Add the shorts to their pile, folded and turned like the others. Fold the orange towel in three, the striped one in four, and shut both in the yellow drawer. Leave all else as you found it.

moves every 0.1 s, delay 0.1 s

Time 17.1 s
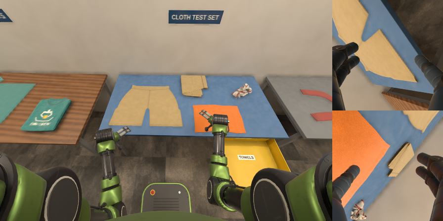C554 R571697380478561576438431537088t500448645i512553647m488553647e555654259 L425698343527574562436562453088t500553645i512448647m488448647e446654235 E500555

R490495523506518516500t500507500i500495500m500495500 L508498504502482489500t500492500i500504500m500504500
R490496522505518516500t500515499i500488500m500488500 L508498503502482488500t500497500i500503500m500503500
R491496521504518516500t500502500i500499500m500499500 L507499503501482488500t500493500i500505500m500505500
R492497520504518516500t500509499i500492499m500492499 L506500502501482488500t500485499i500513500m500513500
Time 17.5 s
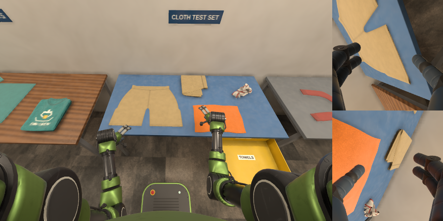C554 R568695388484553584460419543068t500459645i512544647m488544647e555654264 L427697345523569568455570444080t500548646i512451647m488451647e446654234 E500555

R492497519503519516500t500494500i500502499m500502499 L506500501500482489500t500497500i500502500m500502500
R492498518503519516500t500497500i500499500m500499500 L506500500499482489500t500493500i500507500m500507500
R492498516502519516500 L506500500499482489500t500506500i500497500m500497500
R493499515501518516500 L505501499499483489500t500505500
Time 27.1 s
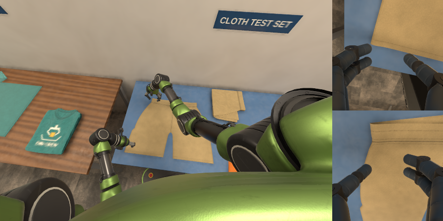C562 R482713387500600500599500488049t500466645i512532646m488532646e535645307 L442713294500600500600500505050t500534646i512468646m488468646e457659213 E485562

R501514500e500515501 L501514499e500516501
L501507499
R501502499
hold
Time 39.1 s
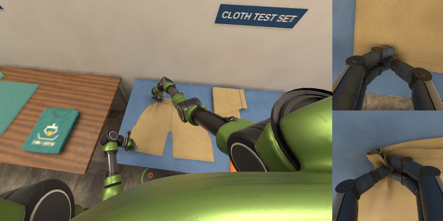C561 R484722397500600500599500489000t500496640i512508644m488508644e529627323 L442722298500600500600500494000t500497642i512503644m488503644e451651218 E485562

L501496499t500510502i500490501m500490501
L500495500t500510504i500491503m500490503
L500495500t500518504i500484503m500484503
L500494501t500512504i500490502m500490502
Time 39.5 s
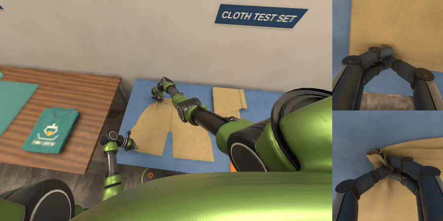C561 R484722397500600500599500489000t500496640i512508644m488508644e529627323 L443720298500600500600500494000t500500641i512499644m488499644e451651217 E485562

L500495501t500520504i500483502m500483502
L500495501t500506502i500495501m500495501
L500496500t500510501i500490501m500490501
L500496501t500504500i500496500m500496500
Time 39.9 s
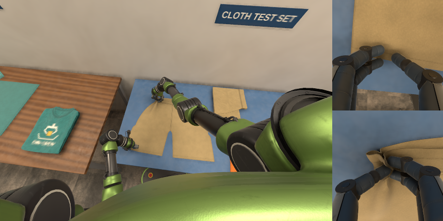C561 R484722397500600500599500489000t500496640i512508644m488508644e529627323 L442719298500600500600500494013t500516646i512486646m488485647e451651218 E485562

L499497502500501500500t500510500i500490500m500490500
L498498503t500502500i500497500m500497500
L498499504t500508500i500492500m500492500
L498499505500501500500t500503500i500496500m500497500
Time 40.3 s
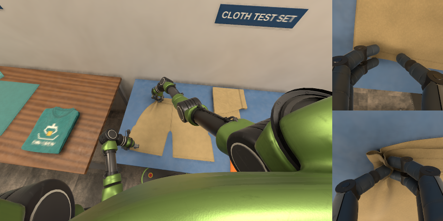C561 R484722397500600500599500489000t500496640i512508644m488508644e529627323 L442718299500600500600500493028t500523646i512478647m488478647e451651219 E485562

L497499505500502500500t500508500i500492500m500492500
L497499505t500503500i500497500m500497500
L498499504500502500500t500507500i500493500m500493500
L499500503m500495500
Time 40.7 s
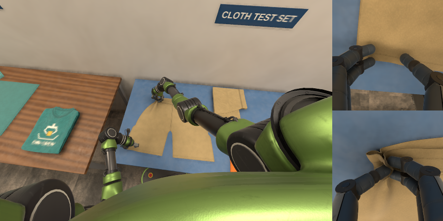C561 R484722397500600500599500489000t500496640i512508644m488508644e529627323 L441718301500600500600500491040t500529646i512472647m488472647e450651221 E485562

hold
L499502501500501500500
L499503500
L499503500500501500500
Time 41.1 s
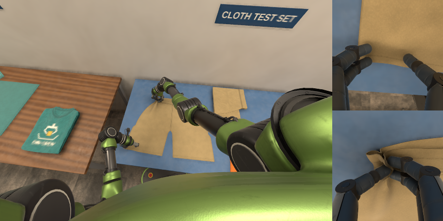C561 R484722397500600500599500489000t500496640i512508644m488508644e529627323 L441718301500600500600500490049t500534646i512467647m488468647e450652222 E485562

L500503500500501500500
L500503500
hold
hold
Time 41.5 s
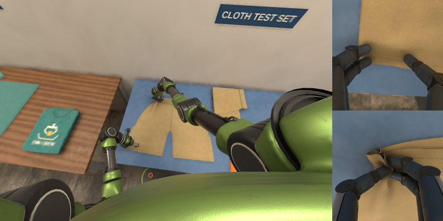C561 R484722397500600500599500489000t500496640i512508644m488508644e529627323 L440719301500600500599500489049t500534646i512467647m488468647e450652222 E485562

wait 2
L501500500
L501502500
L501503500
L500503499
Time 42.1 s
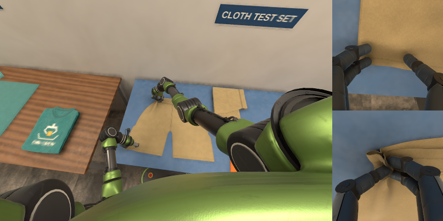C561 R484722397500600500599500489000t500496640i512508644m488508644e529627323 L440720301500600500599500489049t500534646i512467647m488468647e450652222 E485562

L500503499
L500503499
L501503499
L501503500
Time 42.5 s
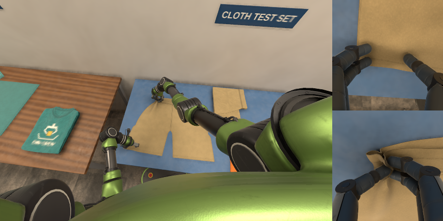C561 R484722397500600500599500489000t500496640i512508644m488508644e529627323 L440721301500600500599500489049t500534646i512467647m488468647e450652222 E485562

L501504500
hold
L500503499m500499500
L500502499
hold
Li500499500
hold
hold
Li500499501m500498501
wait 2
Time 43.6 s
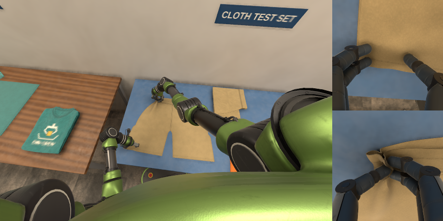C561 R484722397500600500599500489000t500496640i512508644m488508644e529627323 L440721302500600500599500489050t500534646i512467647m488468647e450652223 E485562

L501503499t500496499i500502500m500502500
L502503499t500489498i500507499m500508499
L503502499t500480494i500515497m500515497
Ri500482491 L504502499t500471489i500523493m500523493
L504502499t500475490i500522494m500521494
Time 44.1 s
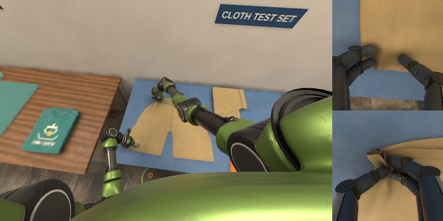C561 R484722397500600500599500489000t500496640i512508644m488508644e529627323 L441722301500600500599500489019t500516641i512480644m488480644e450652222 E485562

L504501499t500487496i500513497m500513497
L503501499t500498501i500505500m500504500
L503501499t500508505i500497502m500496502
L503501499t500515507i500492503m500490504
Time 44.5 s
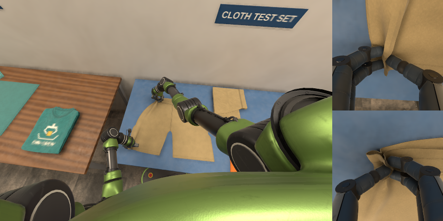C561 R484722397500600500599500489000t500496640i512508644m488508644e529627323 L442722301500600500599500489003t500507639i512487643m488489642e450652222 E485562

L503501499t500517507i500490504m500488504
L503501499t500513505m500490504
L503502498t500510503i500492503m500492503
L503503498t500500501i500499501m500499501
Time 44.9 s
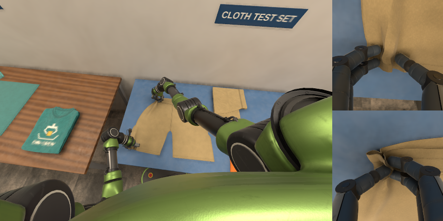C561 R484722397500600500599500489000t500496640i512508644m488508644e529627323 L443722301500600500599500489024t500521645i512480646m488480646e450652222 E485562

L503504498t500490497i500507498m500507498
L504503498t500479492i500516495m500515495
Lt500472486i500522491m500522491
L504501499t500478488i500519492m500519492
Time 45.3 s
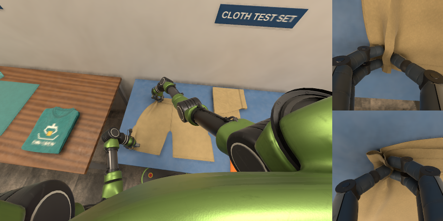C561 R484722397500600500599500489000t500496640i512508644m488508644e529627323 L444722301500600500599500489000t500506639i512490643m488490643e450652221 E485562

L504501499t500486493i500515495m500514495
L504501499t500486493i500515494m500515494
L503502499
L503502498t500484492i500515494m500516493
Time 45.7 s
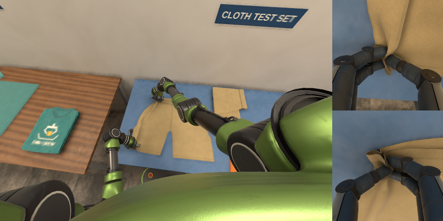C561 R484722397500600500599500489000t500496640i512508644m488508644e529627323 L445722301500600500599500489000t500505639i512492643m488491643e449651221 E485562

L503502498
L504502498
L504503498t500484491i500516493m500517493
L504503498m500517492
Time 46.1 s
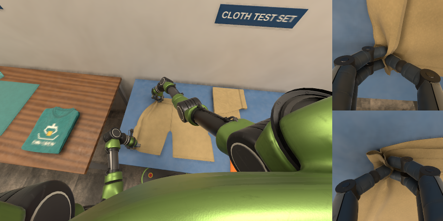C561 R484722397500600500599500489000t500496640i512508644m488508644e529627323 L445722301500600500599500489000t500504639i512492643m488491644e449651220 E485562

L504502498t500483491
Lm500517492
hold
L502503499i500517492m500518492
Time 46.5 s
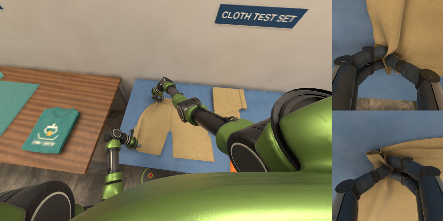C561 R484722397500600500599500489000t500496640i512508644m488508644e529627323 L446722301500600500599500489000t500504640i512492643m488491644e449651220 E485562

hold
Lt500483490
L501502499
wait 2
R501500498 L501498498
R501499498 L502493498500501500500
R502497498 L503487498
R502495498 L504483499i500518492
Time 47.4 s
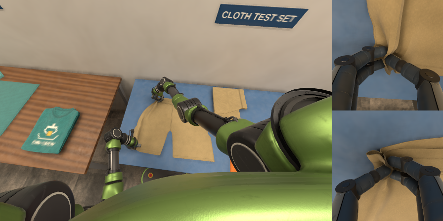C561 R484721397500600500599500489000t500496640i512508644m488508644e530628322 L447721301500600500599500489000t500504640i512492644m488491644e449651219 E485562

R502493498t500517490 L504481498t500482490m500518491
R502492497 L505479498
R502491498 L506478498
R502490498500501500500 L507477498
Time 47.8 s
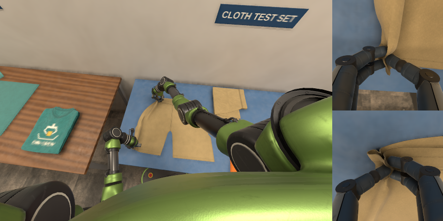C561 R484720396500600500599500489000t500496640i512508644m488508644e531630320 L448715300500600500599500488000t500505640i512492644m488491644e450651218 E485562

R502490499 L507476498m500519491
R502490499 L508475498
R503490499 L510474497
R503490499 L511474497t500481489i500518491
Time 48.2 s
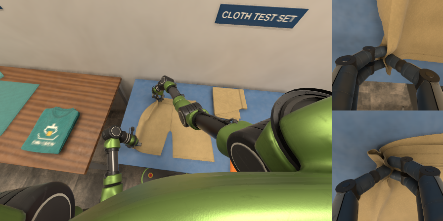C561 R485717396500600500599500488000t500496640i512508644m488508644e532632318 L450707300500600500599500488000t500505641i512492644m488492645e449651216 E485562

R504490498 L513473497500500499500
R504489498 L514473497
R504489498 L515472497
R504489499 L516473496
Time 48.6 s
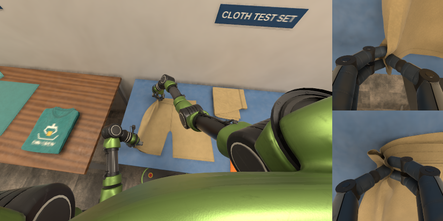C561 R486714396500600500599500488000t500496640i512508644m488508644e533634316 L454698299500600500599500488000t500505641i512492644m488492645e448651216 E485562

R505489499 L516474496
R505490498 L517475496
R505490498 L518476496
R505490499 L519477496
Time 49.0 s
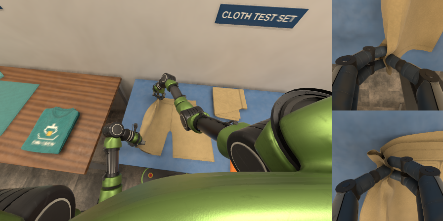C561 R487710396500600500599500488000t500496640i512508644m488508644e534635315 L460690298500600500599500488000t500505641i512492644m488492645e447651215 E485562

R506490499 L519479496
R506490499 L520480496
R506491498 L520481496
R506491498 L521482495
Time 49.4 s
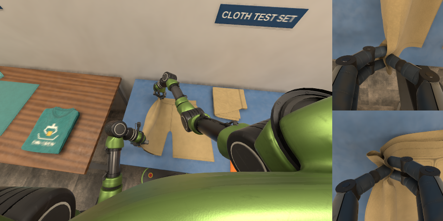C561 R489707396500600500599500488000t500496640i512508644m488508644e535636313 L466683297500600500599500488000t500505641i512492644m488492645e445651216 E485562

R506492498 L521483495
R505492498 L521484495
R505492499 L521486495
R505492499 L520487496
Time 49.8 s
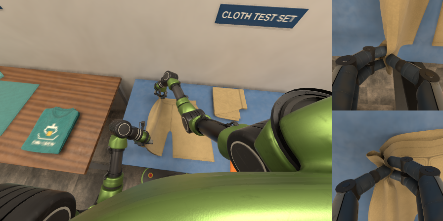C561 R491705396500600500599500488000t500496640i512508644m488508644e536637312 L473678296500600500599500488000t500505641i512492644m488492645e443651218 E485562

R505493499 L519488496
R505494498 L518489496
R505495499 L516491496
R505496498 L514492496
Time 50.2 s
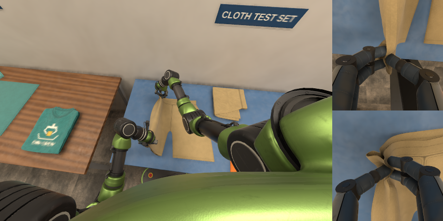C561 R492703396500600500599500488000t500496640i512508644m488508644e537637312 L479674295500600500599500488000t500505641i512492644m488492645e442651220 E485562

L510494497
R502498499
hold
hold
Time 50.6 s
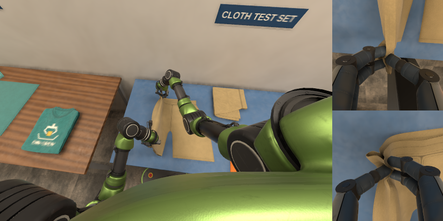C561 R493702395500600500599500488000t500496640i512508644m488508644e537638311 L482672295500600500599500489000t500505641i512492644m488492645e442651221 E485562

R500499499
hold
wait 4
B500499500
B497493500
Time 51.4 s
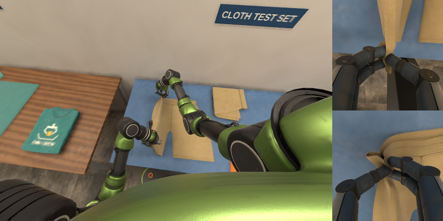C561 R493702395500600500599500488000t500496640i512508644m488508644e537638311 L482672295500600500599500488000t500505641i512492644m488492645e442651221 E485562

B492480500
B485466500
B481455500
B478448499
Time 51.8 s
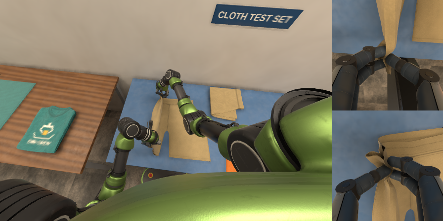C562 R496706391500600500599500487000t500496640i512508644m488508644e539642306 L483677291501600500599499487000t500505641i512492644m488492645e443656217 E485562

B477445499
B477447500
B480453500
B485463500
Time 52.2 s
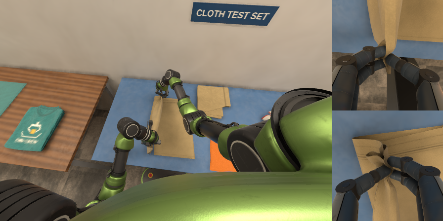C562 R494704392499600500599501487000t500496640i512508644m488508644e536639308 L482674292500600500599500487000t500505641i512492644m488492645e440653218 E485562

B490477499
L496500499
hold
hold
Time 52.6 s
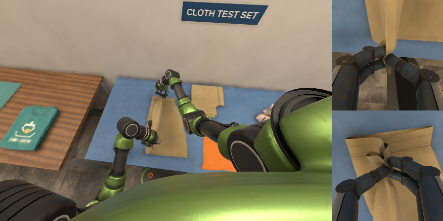C561 R488703395500600500599500487000t500496640i512508644m488508644e531638311 L476673295500600500599500487000t500505641i512492644m488492645e435652221 E485562

hold
hold
hold
hold
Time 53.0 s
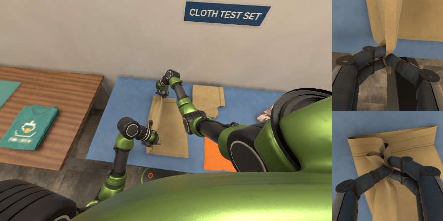C562 R494704393500600500599500487000t500496640i512508644m488508644e537640308 L482674292500600500599500487000t500505641i512492644m488492645e441653219 E485562

hold
hold
hold
hold
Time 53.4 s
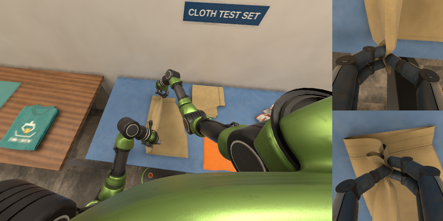C563 R496707389500600500599500487000t500496640i512508644m488508644e538643304 L483677289500600500599500487000t500505641i512492644m488492645e442656215 E485562

hold
hold
hold
hold
